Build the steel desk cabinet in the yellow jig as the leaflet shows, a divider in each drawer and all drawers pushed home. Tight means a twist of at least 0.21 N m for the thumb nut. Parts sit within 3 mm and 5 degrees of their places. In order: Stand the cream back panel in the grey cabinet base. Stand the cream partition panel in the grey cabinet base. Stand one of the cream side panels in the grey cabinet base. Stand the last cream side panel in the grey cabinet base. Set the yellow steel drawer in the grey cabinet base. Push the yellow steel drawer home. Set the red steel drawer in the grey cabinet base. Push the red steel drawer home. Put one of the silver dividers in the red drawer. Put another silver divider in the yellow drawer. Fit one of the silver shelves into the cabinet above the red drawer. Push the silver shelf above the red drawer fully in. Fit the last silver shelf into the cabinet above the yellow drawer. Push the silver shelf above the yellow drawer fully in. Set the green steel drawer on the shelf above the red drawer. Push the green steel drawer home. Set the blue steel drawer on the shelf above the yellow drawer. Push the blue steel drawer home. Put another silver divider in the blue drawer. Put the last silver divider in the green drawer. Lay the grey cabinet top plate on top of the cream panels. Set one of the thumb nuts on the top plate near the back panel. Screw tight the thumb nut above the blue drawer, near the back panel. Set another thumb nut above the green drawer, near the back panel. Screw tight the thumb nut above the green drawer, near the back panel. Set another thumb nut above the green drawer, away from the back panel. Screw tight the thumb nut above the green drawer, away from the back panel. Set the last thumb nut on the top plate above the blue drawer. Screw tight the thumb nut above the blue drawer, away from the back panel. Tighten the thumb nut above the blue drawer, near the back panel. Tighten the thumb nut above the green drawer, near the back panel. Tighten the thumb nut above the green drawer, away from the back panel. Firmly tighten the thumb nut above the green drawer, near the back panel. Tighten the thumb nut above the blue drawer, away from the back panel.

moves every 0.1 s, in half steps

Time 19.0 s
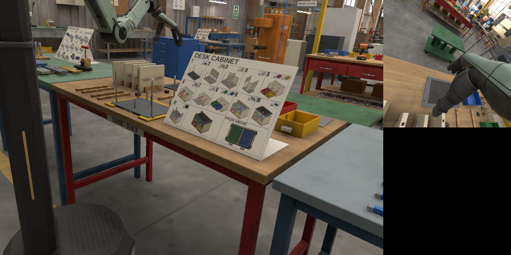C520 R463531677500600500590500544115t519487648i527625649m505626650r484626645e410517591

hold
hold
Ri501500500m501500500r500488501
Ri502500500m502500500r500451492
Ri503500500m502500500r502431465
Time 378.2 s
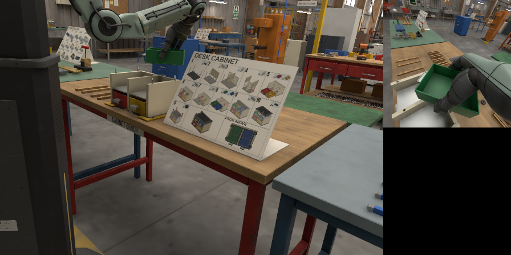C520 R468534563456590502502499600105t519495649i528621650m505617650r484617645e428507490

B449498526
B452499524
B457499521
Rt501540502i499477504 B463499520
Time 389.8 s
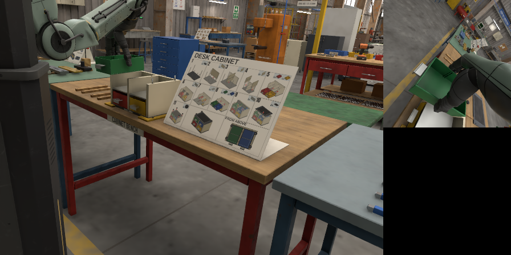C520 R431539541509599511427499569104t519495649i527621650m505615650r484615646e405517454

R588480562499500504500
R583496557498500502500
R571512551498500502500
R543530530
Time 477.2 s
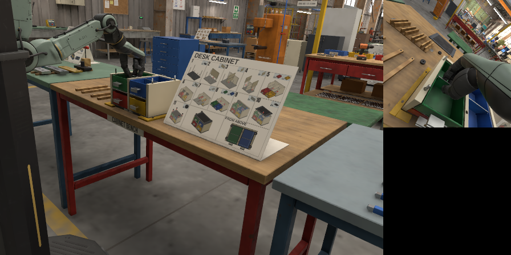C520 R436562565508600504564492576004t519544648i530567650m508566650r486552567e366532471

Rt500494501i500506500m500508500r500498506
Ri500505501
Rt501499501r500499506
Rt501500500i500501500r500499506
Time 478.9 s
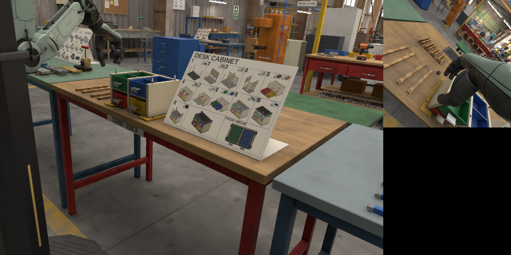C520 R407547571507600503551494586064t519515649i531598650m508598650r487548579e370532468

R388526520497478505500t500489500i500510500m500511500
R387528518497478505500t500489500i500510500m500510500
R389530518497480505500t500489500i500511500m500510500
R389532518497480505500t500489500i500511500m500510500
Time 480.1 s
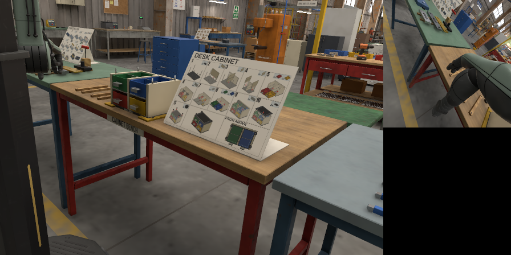C520 R336566580503600503508497600115t520487647i531626649m508626650r487548579e377533476

R484506499501496504500
R498502500
hold
hold
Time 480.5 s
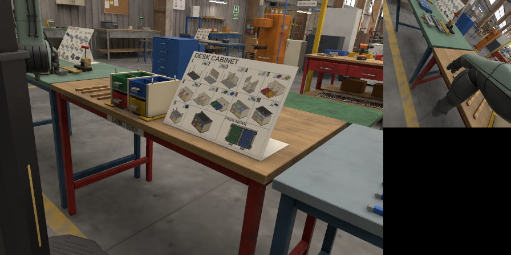C520 R334567580502600503507497600115t520487647i531626649m508626650r487548579e377533476

hold
hold
Rt500495499i499506498m500502499r500500502
Rt500485493i498516491m499511493r499502518
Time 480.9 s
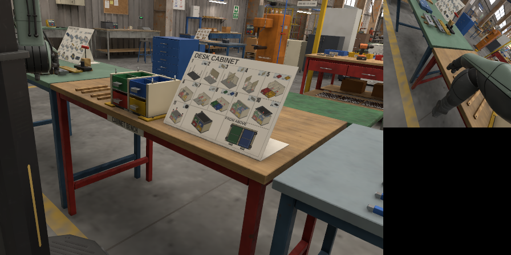C520 R334567580501600503507497600115t520485647i531627649m508626649r487548580e377533476

Rt499477486i497523484m498518488r497533549
Rt500477483i497521483m497524482r496578550
Rt499485487i498512488m498515487r498593522
Rt499493492i499507492m499511490r501566495
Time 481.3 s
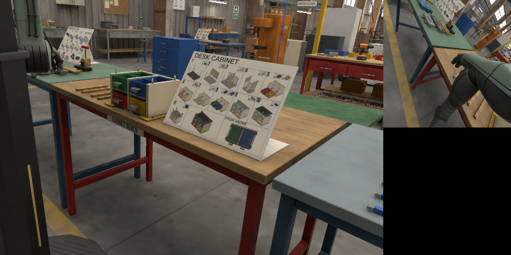C520 R334567580501600503507497600115t519459630i527652630m505651631r483622637e377533476

Rt498498496r501533487
Rt501499498r500514492
hold
B502500496
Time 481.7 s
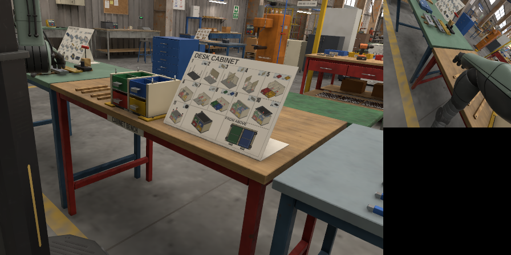C520 R334567580501600503507497600115t519456626i527655626m505656627r483655623e377533476

Rr500501499 B505500490
B508500484
B511500478
R502500502 B515500471
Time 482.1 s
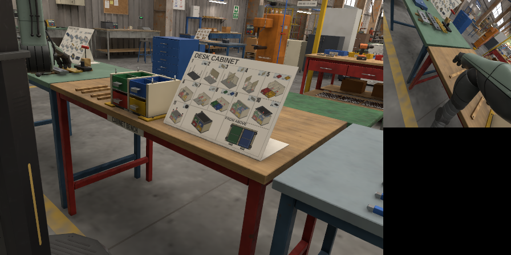C520 R340567585502600503511497599115t520456626i527655626m505656627r483656622e378533478

B518499465
B520499460
B522499457
R502500500 B525499452
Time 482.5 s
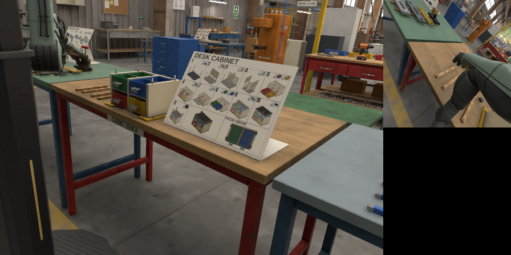C520 R358567596502600503523497597115t520456626i527655626m505656627r483656622e383533486

B527499447
B529498443
R502500502 B531498439
B532498438
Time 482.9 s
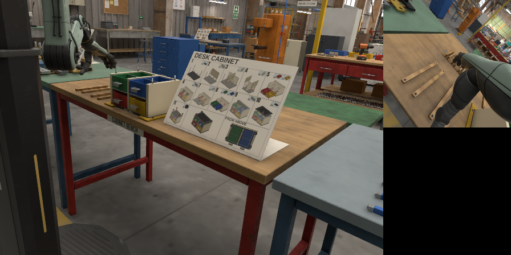C520 R387567608502600502540497592115t520456626i527655626m505656627r483656622e391533495

B533498436
B534498434
B534498434
B534498433
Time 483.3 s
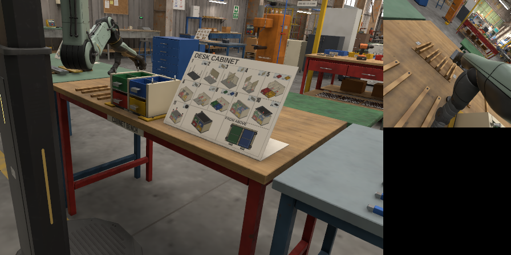C520 R417567614503600502556497583115t520456626i527655626m505656627r483656622e403533503

B534498433
B534498434
B533498436
B531498439
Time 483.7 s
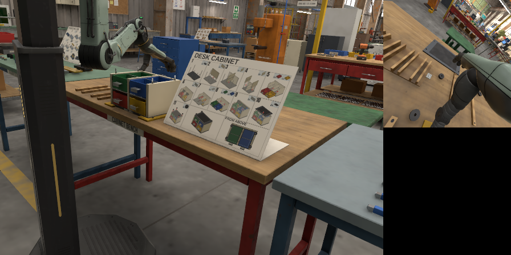C520 R458567615503600501573497568115t520456626i527655626m505656627r483656622e417533510

B530498442
B528498445
B526498448
B524498453
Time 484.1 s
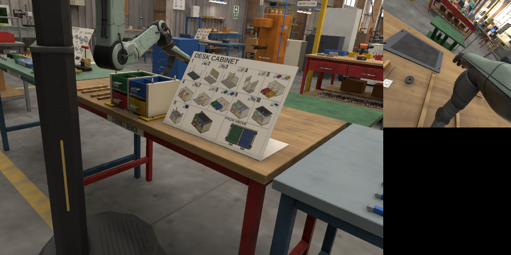C520 R488567609503600501584497554115t520456626i527655626m505656627r483656622e428533512

B522499459
B519499464
R498500500 B516499468
B513499473
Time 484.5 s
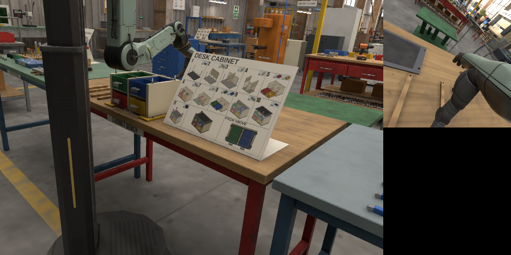C520 R507567602503600500590497544115t520456626i527655626m505656627r483656622e437533513

B511499480
B507499485
R498500500 B504499492
hold
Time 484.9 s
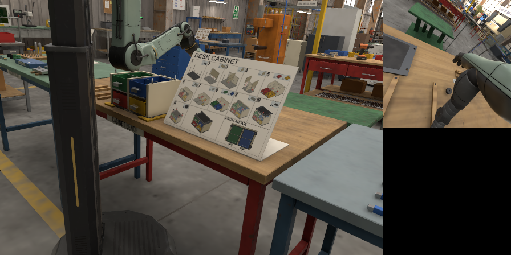C520 R514567599503600500592497540115t520456626i527655626m505656627r483656622e440533513

hold
hold
hold
hold
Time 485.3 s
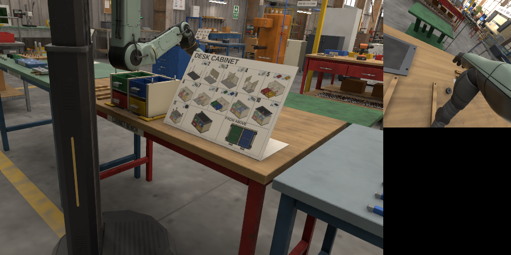C520 R514567599503600500592497540115t520456626i527655626m505656627r483656622e440533513

R492502530500494500500 B500500500
R481506561500488502500
R476508584500484502500
R472510597500482502500
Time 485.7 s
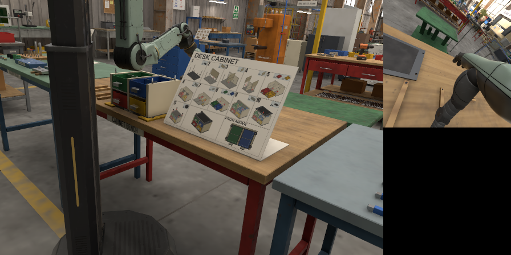C520 R511568610503600500588498547115t520456626i527655626m505656627r483656622e444533519

R469510602500482502500
R467510604502482502500
R467510604502480502500
R467510604500480502500
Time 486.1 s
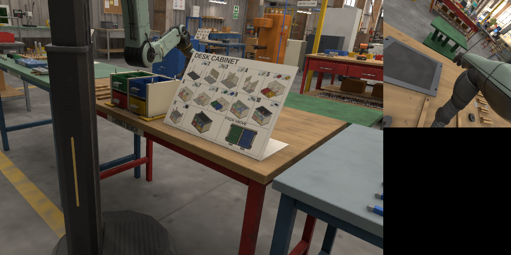C520 R505571631502600500582498557115t520456626i527655626m505656627r483656622e450531534

R465512605500480502500
R465516603502482502500
R469524594502484502500
R473532581502484502500
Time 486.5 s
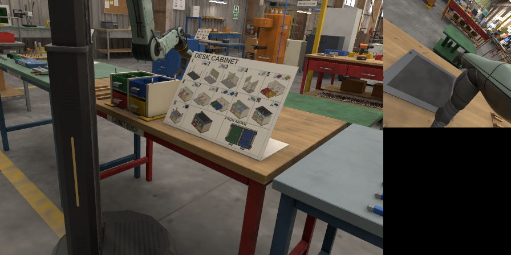C520 R496575656501600499572500570115t520456626i527655626m505656627r483656622e453527550

R482542552502490502500
R492546522502496502500
R499530504
hold
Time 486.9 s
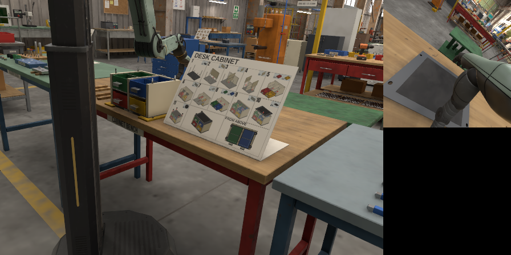C520 R494583663500600499568501573115t520456626i527655626m505656627r483656622e454525555

hold
hold
hold
R500522500
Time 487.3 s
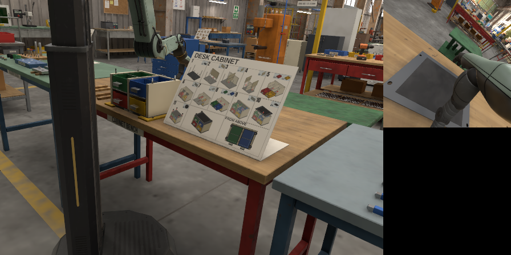C520 R494583663500600500568500573115t520456626i527655626m505656627r483656622e454525555

R500544500
R500546500
R500536500
R500520500
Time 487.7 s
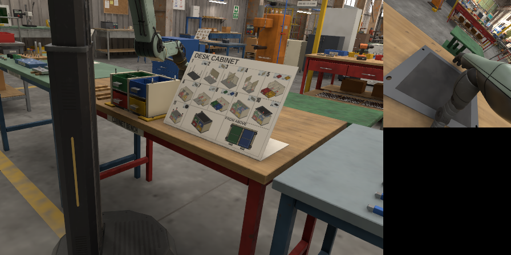C520 R494593663499600500568501573115t520456626i527655626m505656627r483656622e454525556

hold
hold
Rt500502501i500498502m500498502r500498502
Rt500506504i500495505m500494505r500495505
Rt500508508i500492508m500491508r500492508
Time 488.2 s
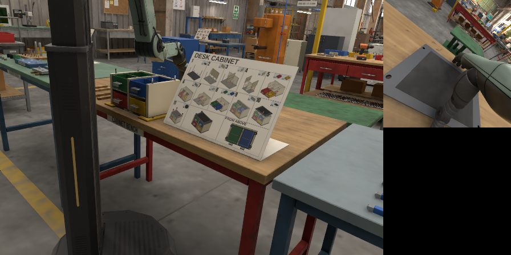C520 R494593663500600500568500573115t519457627i527654627m505655628r484655623e454525556

Rt500510509i501490509m500490509r500490509
R500502498t500505506i500499500m500500499r500495505
Rt500502500i500500498m500501497
hold
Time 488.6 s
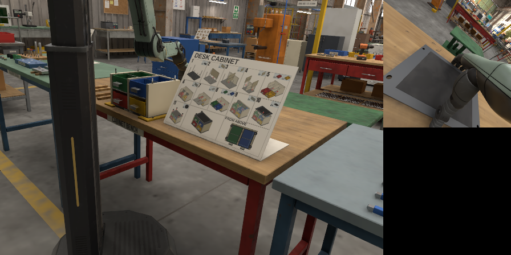C520 R494593663500600500568500573115t520462632i527649632m505650632r484648631e454525556

Rt500505502i500496503m500498502r500498501
Ri500496503
hold
hold
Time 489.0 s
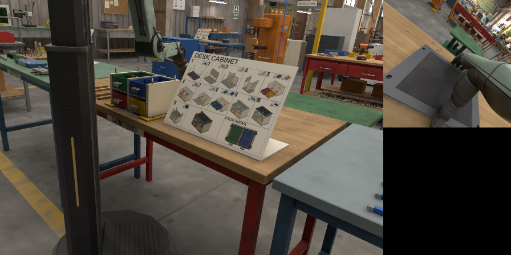C520 R494593663500600500568500573115t520463631i527648633m505650633r484648631e454525556

R487506509500498500500t500504502
R472506522
R455506531500496500500r501498501
R448506535
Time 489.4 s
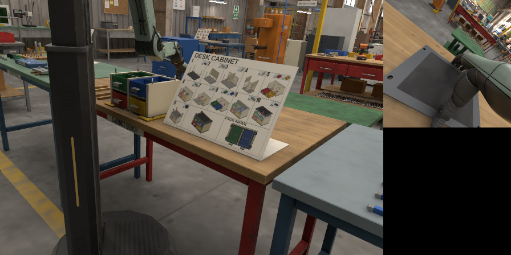C520 R489593668500600501567500574115t518463630i527648633m505649633r483648631e453524559

R441506532
R438506526498502500500
R447506519
R458506512500504500500
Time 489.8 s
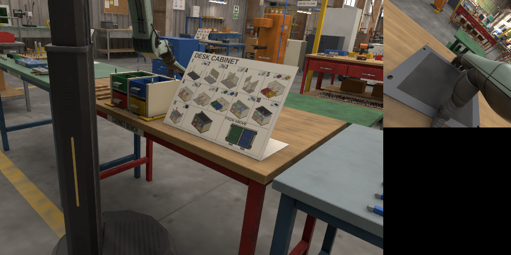C520 R477593674500600500567500574115t518463631i527648633m505649633r484648631e449522564

R474506505t502504503r500498501
hold
hold
hold
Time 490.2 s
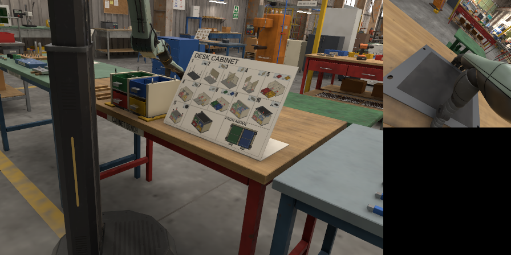C520 R474593675500600500568500573115t519463631i527648633m505649633r484648631e448521565

hold
R498486498t501502501i500498501r500499500
R500466498t499500500i501500500m501500500r501500500
R500452500t499498499i500502499m500501499r500502499
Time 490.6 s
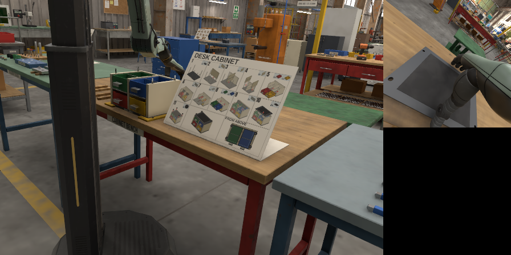C520 R474589675500600500568500573115t519465632i527647633m505649634r484647632e448522564

R500450498t500494495i500506495m500505495r500508493
R500468498t501493494i500507493m500507493r500507492
Rm500505495r500507493
hold
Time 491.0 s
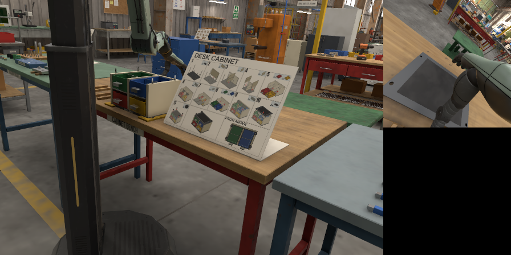C520 R474582674500600500568500573115t519459627i527653627m505655628r484654625e448522563

hold
hold
Rt501501502i499497504m500492504r500498501
Rt504509510i496488513m499456509r499471511
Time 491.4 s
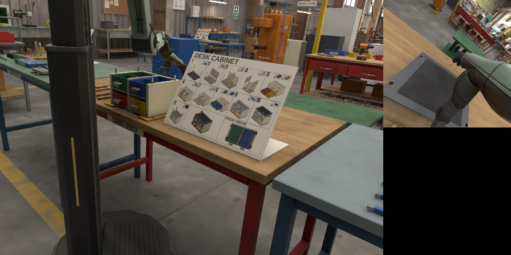C520 R474582674500600500568500573115t519458627i527654627m505653628r484656623e448522564

Rt501520517i494478518m501417491r500422504
Rt499524516i494478515m502417466r502404469
Rt501518510i496482510m503449457r503432448
Rt500511505m501481472
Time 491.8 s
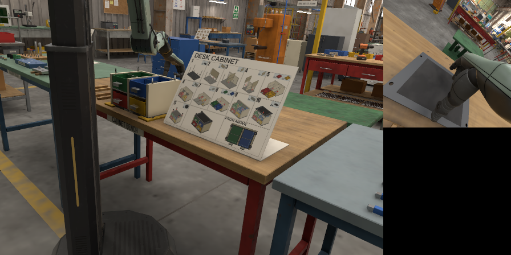C520 R474582674500600500568500573093t520482646i520630646m507558601r485554598e448522564

Rt499505502
Rr501499494
R505500503t499502501i500493502
R520496519495500505500t500505501i500489502m501500499
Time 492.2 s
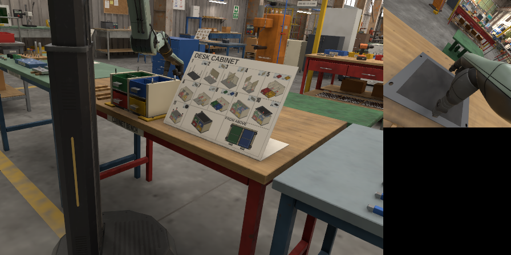C520 R474582675500600500568500573082t520487648i519623649m507553590r487549580e448522564

R535492534490500510500t500508501i500488501
R547486544486500513500t500510501i500490500
R552484547484498513500t500510501i500491500
R544494538488498513500i500490498
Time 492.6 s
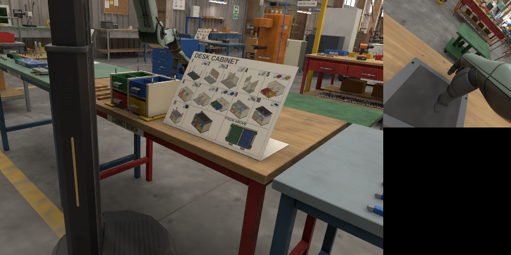C520 R483580683491599490567514573063t520498650i519608650m508553590r487549580e455511579

R529518523493500507500t500504498i500489492
R514524509496500503500t500503498i501490487
Rt500506499i502491484
R500502500t500508499i502495491
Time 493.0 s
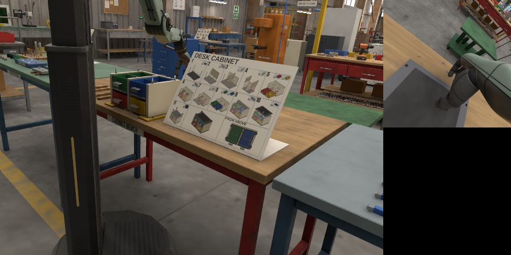C520 R487583686487598485566520572048t520505649i521592636m508553590r487549580e459504587

Rt500509495i501496495
Rt500510488i500497498
Rt501511482i500497498
Rt502510486
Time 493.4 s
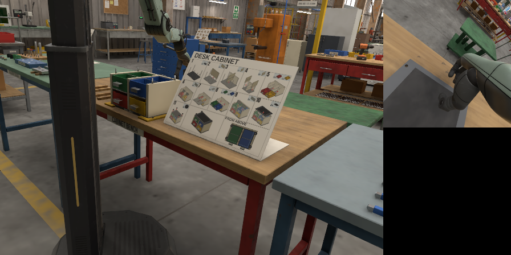C520 R487583686487598486566519572034t520517640i522588631m508553590r487549580e459505587

R500500498t500504502i501494498m500500499r500500499
Rt499497503i500500501m499500500r500499500
Rt500501497i499502501
R500508500t501502493i499503501m500500501
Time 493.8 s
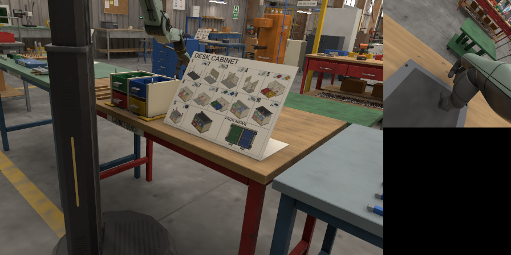C520 R487583686487598486566519572028t521522633i522586631m507553589r487548580e459505587

R498524502t501502496i500500499
R497534505t501505498i501493498m500500498r500501498
R498534502t500501500i500501500m500499500r500501500
R495530497i499502501
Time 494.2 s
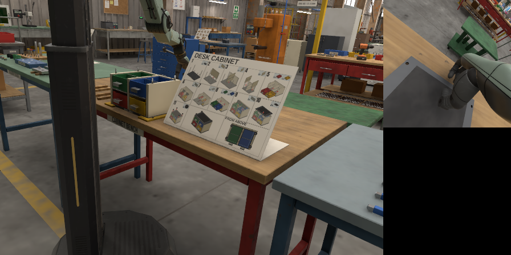C520 R487590687487598485566519572022t522527629i523583629m508552589r487549579e459502590

R489520488m500500501r500500501
R482510479i500501500
R476506472
R476506472
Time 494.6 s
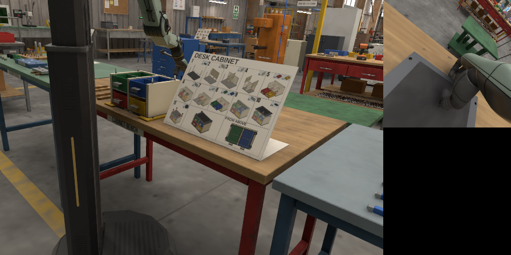C520 R483592683488598486567518572025t522526629i522588630m508552590r487549580e457507585

R482504479
R487504486
R489506488498500502500
R489506488i500499501
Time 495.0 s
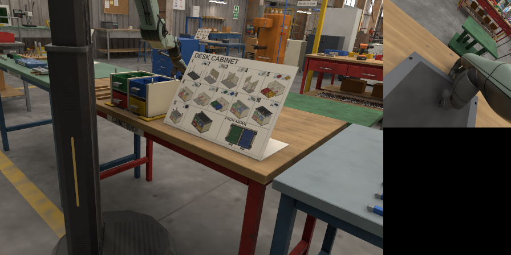C520 R481592680487598487567518572026t522526629i522588630m508552590r487549580e455511580

R489506486i500498501
R491506487
hold
R497504493494500503500i500495500
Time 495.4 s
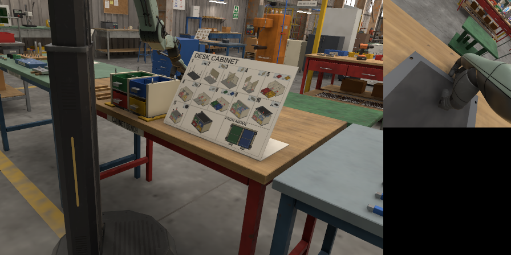C520 R480592679487598487567518572027t522526629i522590631m508552590r487549580e455512579

R497496493491500506500
R497490493489500508500i501494499
R497486494489500508500i501493498
R499474494490500510500i501491498
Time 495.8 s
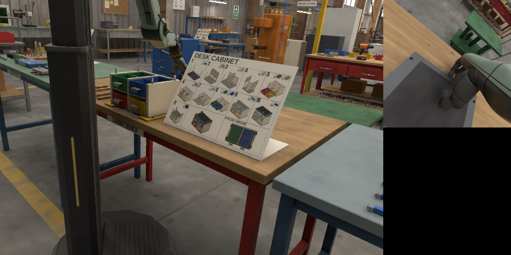C520 R479590679483597481565526571027t522526629i522591632m508552590r487549580e456509582

R497462493488500511500i501491497
R495452493489500508500i501495498
R495444495493500505500i500502500
R490442490i499504501
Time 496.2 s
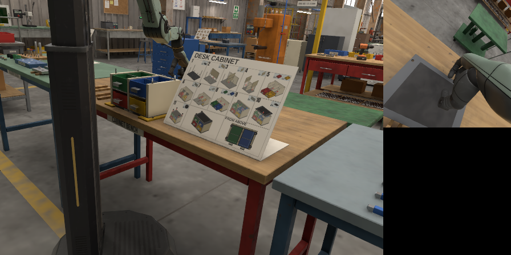C520 R478580677477594475564534569023t522526629i523583629m508552590r487549580e458507584

R485440485500500500500
R479442478504500497500
R476446472507498493500
R471450469508498490500
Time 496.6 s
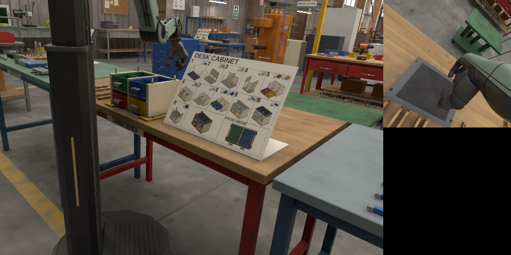C520 R474567673480595478565530570025t522526629i522587630m508552590r487549580e454513577

R469454467510500490500
R466460464510500490500
R464464460509500492500
R461468457511500492500
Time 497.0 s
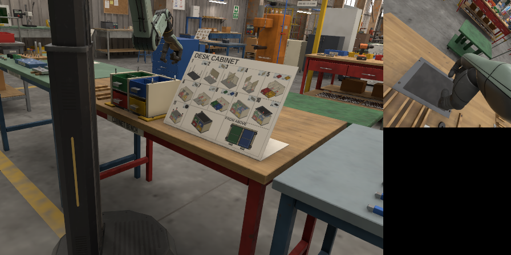C520 R467558665487598487567519572025t522526629i522587630m508552590r487549580e449521566

R461474455510500490500
R458478453508500490500
R456484454508500490500
R459490457508500490500
